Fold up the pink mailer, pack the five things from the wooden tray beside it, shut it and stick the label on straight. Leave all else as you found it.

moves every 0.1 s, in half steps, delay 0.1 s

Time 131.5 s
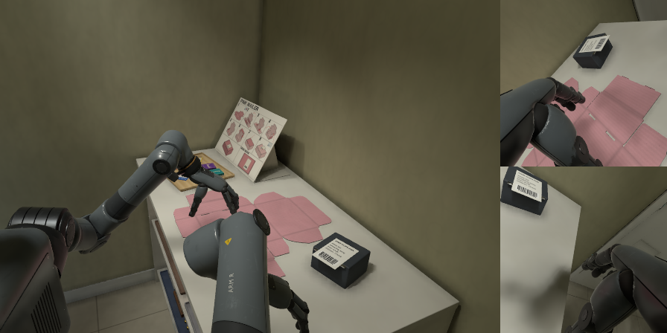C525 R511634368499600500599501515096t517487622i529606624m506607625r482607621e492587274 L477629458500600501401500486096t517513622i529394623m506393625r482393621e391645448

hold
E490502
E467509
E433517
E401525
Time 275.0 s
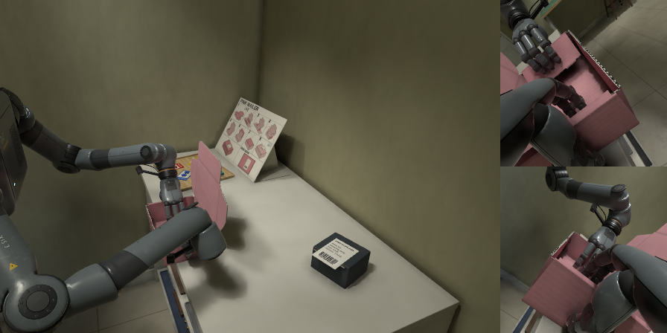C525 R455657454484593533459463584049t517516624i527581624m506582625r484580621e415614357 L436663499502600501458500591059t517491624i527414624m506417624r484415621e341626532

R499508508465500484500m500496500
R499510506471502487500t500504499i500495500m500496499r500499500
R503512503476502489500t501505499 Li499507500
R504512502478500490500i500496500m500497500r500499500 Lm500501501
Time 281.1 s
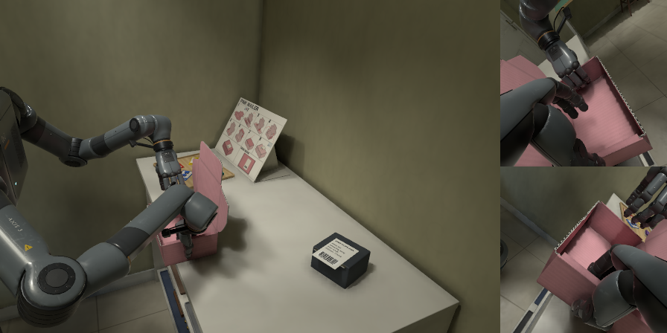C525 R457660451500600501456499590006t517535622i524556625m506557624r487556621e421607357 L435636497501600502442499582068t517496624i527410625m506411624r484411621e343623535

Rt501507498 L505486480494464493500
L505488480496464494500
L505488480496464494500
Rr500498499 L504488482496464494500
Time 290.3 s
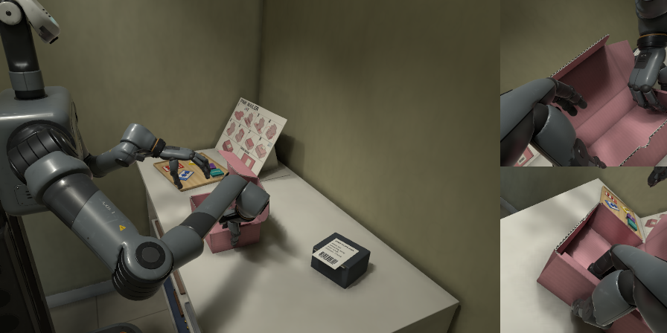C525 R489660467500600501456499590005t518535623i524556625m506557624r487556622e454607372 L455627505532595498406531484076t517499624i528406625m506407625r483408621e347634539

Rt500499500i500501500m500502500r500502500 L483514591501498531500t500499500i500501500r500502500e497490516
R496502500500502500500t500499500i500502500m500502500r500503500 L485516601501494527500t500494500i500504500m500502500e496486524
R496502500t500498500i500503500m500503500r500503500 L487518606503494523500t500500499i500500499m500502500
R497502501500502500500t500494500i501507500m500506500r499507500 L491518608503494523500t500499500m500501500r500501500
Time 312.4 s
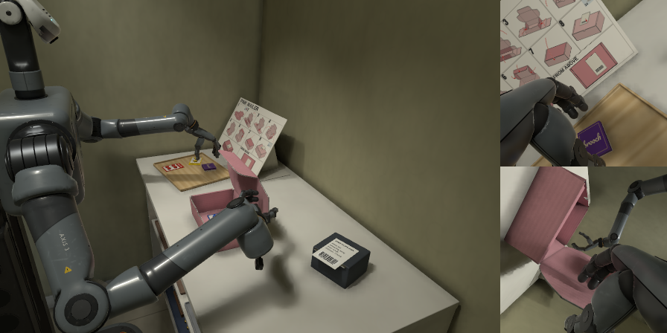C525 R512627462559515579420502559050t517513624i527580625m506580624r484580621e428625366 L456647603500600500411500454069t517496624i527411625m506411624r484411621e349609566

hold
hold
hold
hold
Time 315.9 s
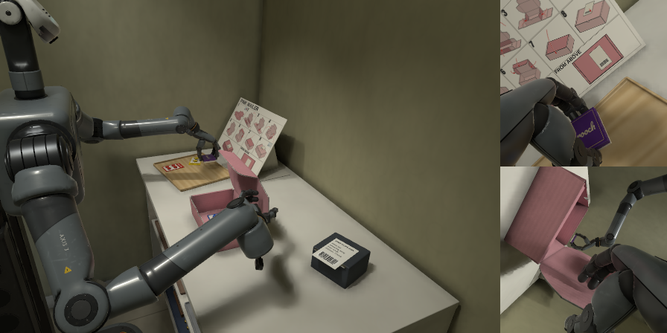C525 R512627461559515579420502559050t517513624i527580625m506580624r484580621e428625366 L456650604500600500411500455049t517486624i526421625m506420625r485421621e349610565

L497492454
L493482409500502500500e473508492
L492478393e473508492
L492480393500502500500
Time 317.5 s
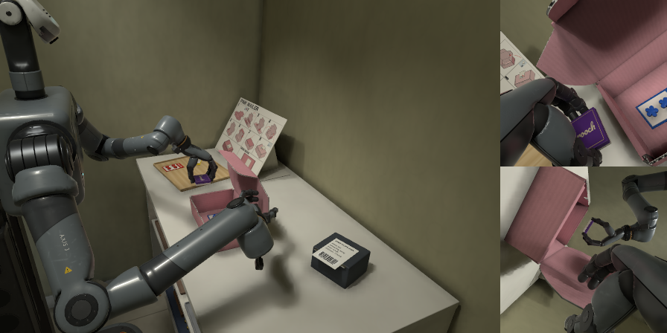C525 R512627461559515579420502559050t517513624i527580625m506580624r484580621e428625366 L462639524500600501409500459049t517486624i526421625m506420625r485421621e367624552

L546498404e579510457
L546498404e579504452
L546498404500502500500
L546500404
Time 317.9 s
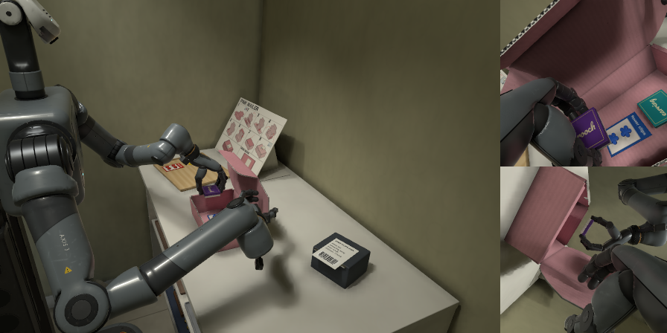C525 R512627461559515579420502559050t517513624i527580625m506580624r484580621e428625366 L473639503500600500409500459049t517486624i526421625m506420625r485421621e384625541

L545510406
L543526416
L535558448498502499500t502483498r500503499
L524584480e496506489
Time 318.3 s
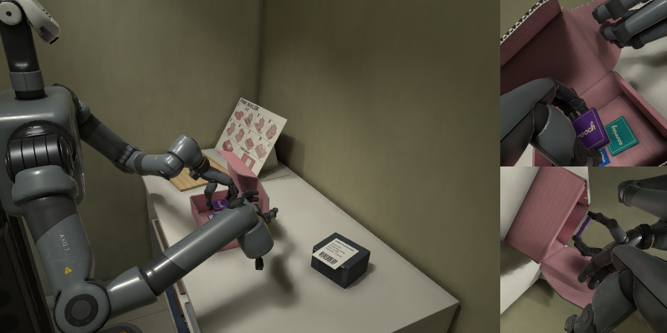C525 R512627461559515579420502560050t517513624i527580625m506580624r484580621e428625366 L482643483500600500408500460049t517486624i526421625m506420625r485421621e395625529

L515584500e487508500
L508566506e487508500
L503538503
hold
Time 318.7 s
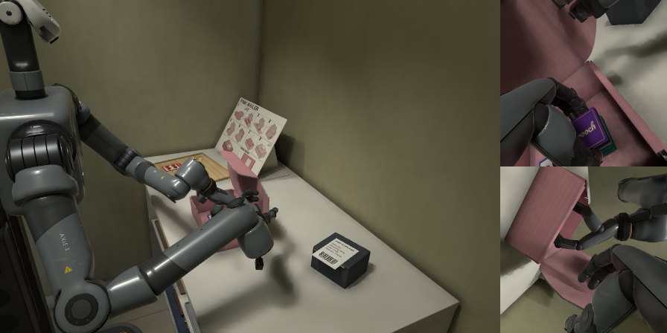C525 R512627462559515579420502559050t517513624i527580625m506580624r484580621e428624366 L486659483500600500408500460049t517486624i526421625m506420625r485421621e393626529

hold
hold
Lt500487498i500506499m500504499r500502500
Lt500496500i500502500m500501500r500501500
Lt500501500i500499500m500499500r500499500
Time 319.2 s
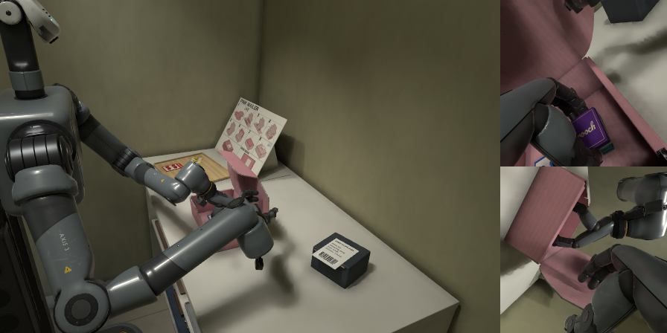C525 R512627461559515579420502559050t517513624i527580625m506580624r484580621e428625366 L486659483501600500408500460051t517488624i527420625m506419625r485421621e393626529

Lt500501500i500498500m500499500r500498500
Lt500501500i500498500m500498500r500498500
Lt500502500i500498500m500497500r500497500
Lt500506500i500495500m500494500r499494500
Lm500495500
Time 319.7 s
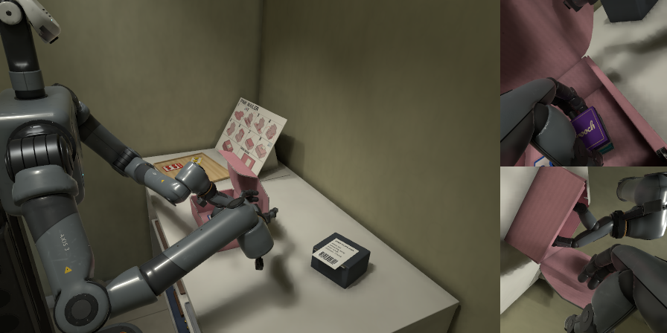C525 R512627461559515579420502559050t517513624i527580625m506580624r484580621e428625366 L486659483500600500408500460057t517490624i527417625m506416625r484417621e393626529

Lt500504500m500497500r500496500
Lt500501500i500498500r500498500
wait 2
L498492499
L495456498
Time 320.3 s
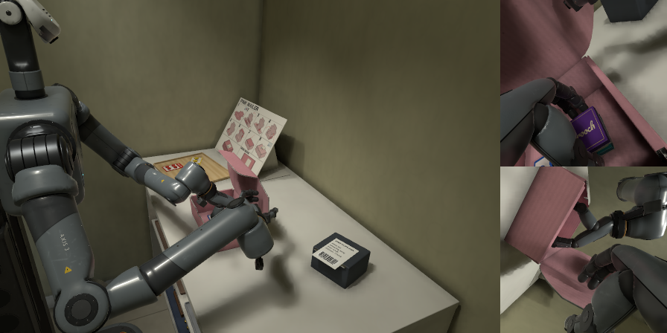C525 R512627461559515579420502559050t517513624i527580625m506580624r484580621e428625366 L486659483500600500408500460064t517494624i527413625m506413625r484413621e393626529

L487418499t500502500i500498500m500498500r500498500
L477408512
L468420532502502501500e497490527
L464452556502512501500e472494551
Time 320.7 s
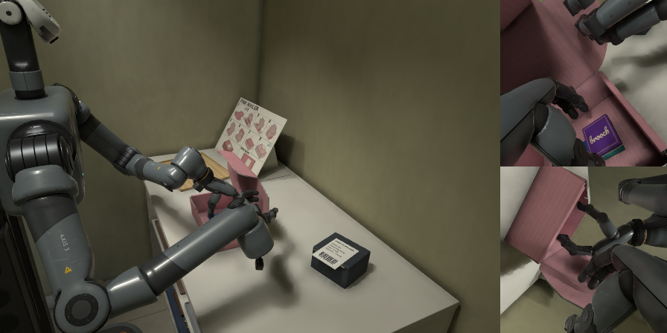C525 R512627461559515579420502559050t517513624i527580625m506580624r484580621e428624366 L482643484501600500408500461067t517495624i527412625m506411625r484412621e393625532

L462482575500522500500e445498567
L457498586500526500500
L454500591500526500500
L452500595499524502500
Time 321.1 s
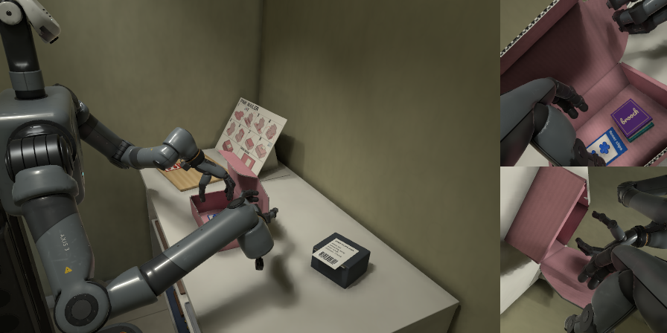C525 R512627462559515579420502559050t517513624i527580625m506580624r484580621e428625366 L473638501501600500403501476068t517496624i527411625m506411625r484411621e378624547

L452500595499522502500
L453502593502522501500
L453502593502522501500
L453500593500522500500
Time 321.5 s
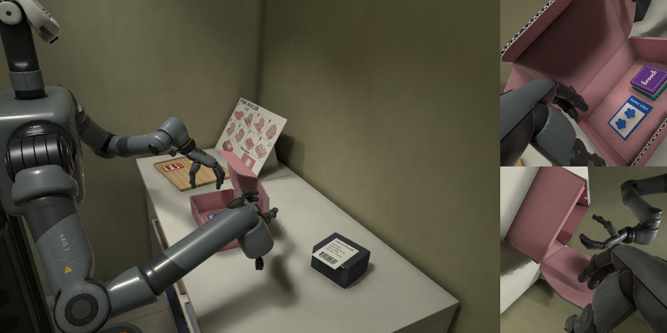C525 R512627462559515579420502559050t517513624i527580625m506580624r484580621e428625366 L462639521501600501400501494068t517496624i527411625m506411625r484411621e358618559

L453500593500524500500
L451502592500524500500
L451506594499524502500
L450510591499528502500
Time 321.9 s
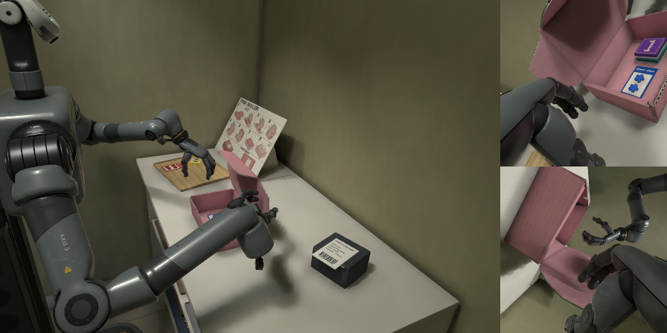C525 R512627461559515579420502559050t517513624i527580625m506580624r484580621e428625366 L452639542501600500401501513068t517496624i527411625m506411625r484411621e339607566

L446512590502532501500
L445512587502534501500
L445512587500534500500e464470501
L445512587500534500500
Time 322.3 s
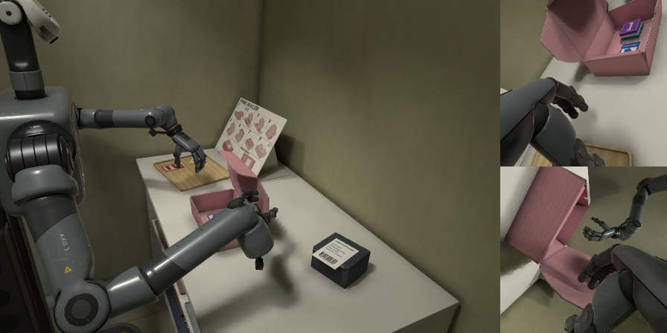C525 R512627461559515579420502559050t517513624i527580625m506580624r484580621e428625366 L440641561501600501407500537068t517496624i527411625m506411625r484411621e328597568

L445514587499534502500
L445516587501534503500
L445516587501534503500
L444514589499534502500
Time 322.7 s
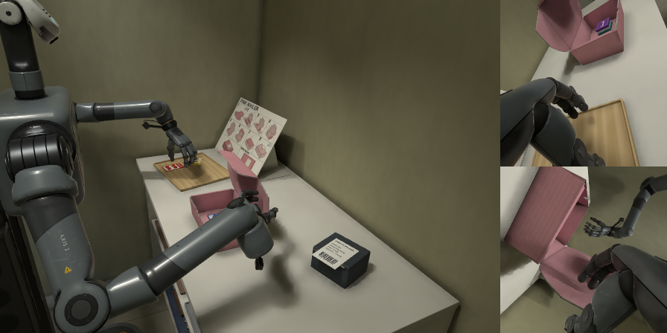C525 R512627461559515579420502559050t517513624i527580625m506580624r484580621e428625366 L427644580501600501420501560068t517496624i527411625m506411625r484411621e326595568

L444514589499534502500
L445516587501534503500
L448514580501532503500
L467508549501520503500
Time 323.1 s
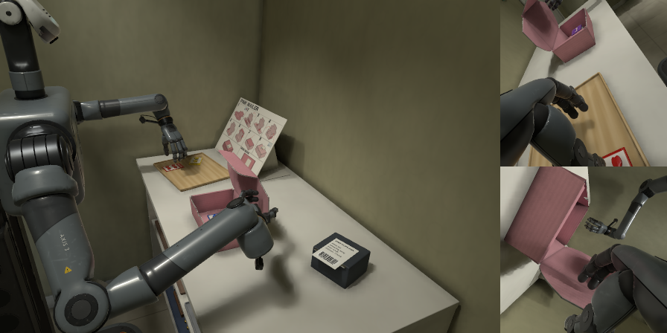C525 R512627462559515579420502559050t517513624i527580625m506580624r484580621e428625366 L415647600502600500438501578068t517496624i527411625m506411625r484411621e332595570

L489504515
L498502499
hold
L500506500
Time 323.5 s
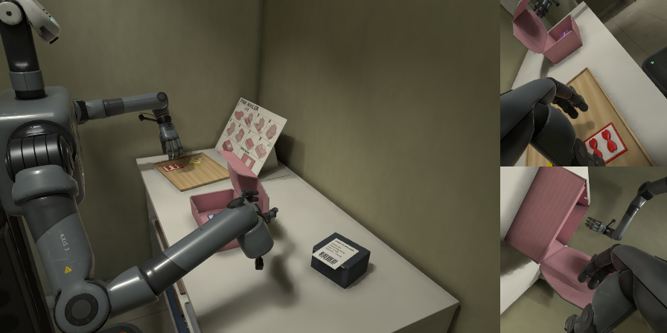C525 R512627461559515579420502559050t517513624i527580625m506580624r484580621e428625366 L412648604501600500442501582068t517496624i527411625m506411625r484411621e333595570

L499540502
L500572500
L498570499500502500500
L498550499
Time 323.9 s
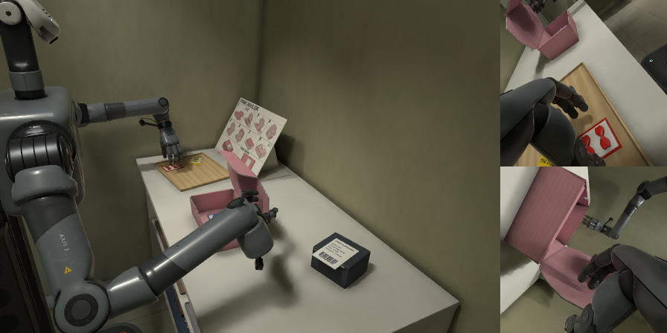C525 R512627462559515579420502559050t517513624i527580625m506580624r484580621e428625366 L413658604501600500442501582068t517496624i527411625m506411625r484411621e335600569

L501526498
hold
L498506499t499494500i500505500m500505500r501506500
Lt500488500i499510500m500511500r501512500
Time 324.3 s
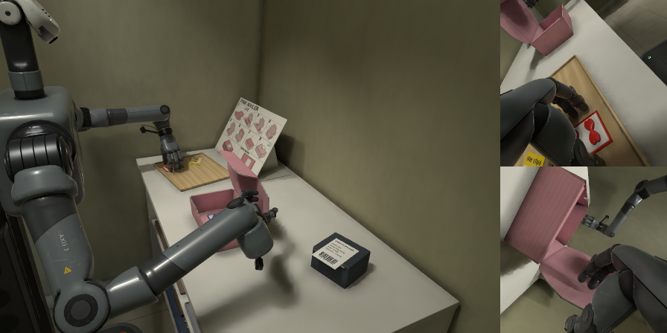C525 R512627461559515579420502559050t517513624i527580625m506580624r484580621e428625366 L413662604501600500443501582068t517496624i527412625m506411624r484411621e336601569

Li499511500m500512500r501512500
Lt500488500i499511500m500510500r500505500
Lt500496500i500505500r500504500
L499508502t500502500i500505500m500499500r500502500
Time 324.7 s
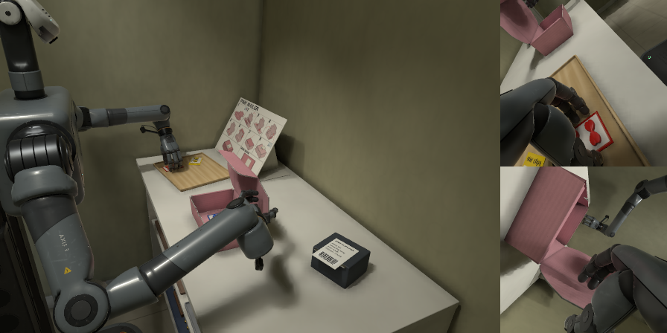C525 R512627461559515579420502559050t517513624i527580625m506580624r484580621e428625366 L413662604501600500443500582050t517488624i527420625m506423624r485423621e336601569

Lt500499500i500501500m500501500r500504500
Lt500492499i500505499m500502499
Lt501486498i499508499m500504499r500502500
Lt501484498i499509499m500504499r500502500
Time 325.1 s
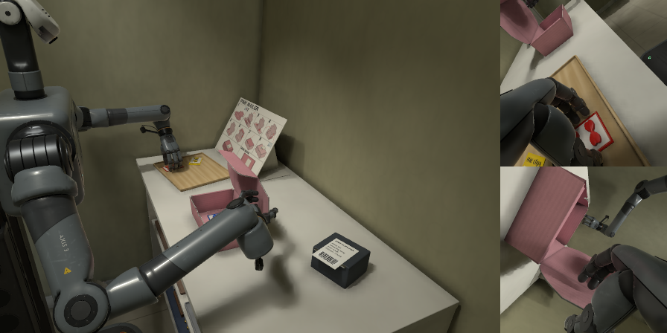C525 R512627461559515579420502559050t517513624i527580625m506580624r484580621e428625366 L413662604501600500443500582048t517487624i526421625m506423624r485425621e336601569

Lt501483498i499509499m500506499
Lm500507499r500503499
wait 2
L497494501
L497472501
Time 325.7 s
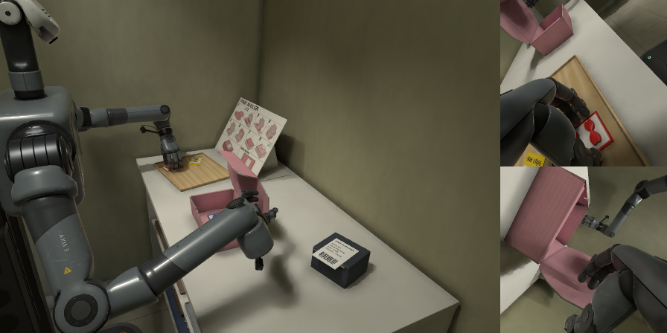C525 R512627461559515579420502559050t517513624i527580625m506580624r484580621e428625366 L412662604501600500443500582046t517486623i526423624m506424624r485426620e336600569

L500448500e489472510
L501440498
L501454498
L500480500
